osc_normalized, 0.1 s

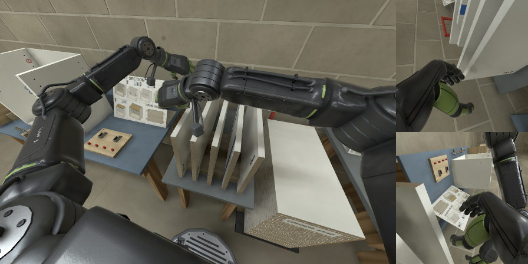R 439 244 359, 66 21 -72, -30 95 0, 56, tips 15 11 124, 21 82 125, 4 82 125, -12 83 122, -27 85 109. L 658 316 359, 66 19 -73, -29 96 -1, 56, tips 15 -11 124, 21 -82 125, 4 -82 125, -12 -83 122, -27 -85 109. Base. Head 21 46. Camera 98 32 633, 65 24 -72, 35 -94 0

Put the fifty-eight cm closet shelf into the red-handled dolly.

[0.003, -0.002, -0.001, 0.000, 0.000, 0.000, -0.16, 0.000, 0.000, 0.000, 0.000, 0.000, 0.000, 0.000, 0.000, 0.000, 0.000, 0.000, 0.000, 0.000, 0.000, 0.000, 0.003, -0.002, -0.001, 0.000, 0.000, 0.000, -0.17, 0.000, 0.000, 0.000, 0.000, 0.000, 0.000, 0.000, 0.000, 0.000, 0.000, 0.000, 0.000, 0.000, 0.000, 0.000, 0.037, 0.044, -0.083, 0.000, 0.000]
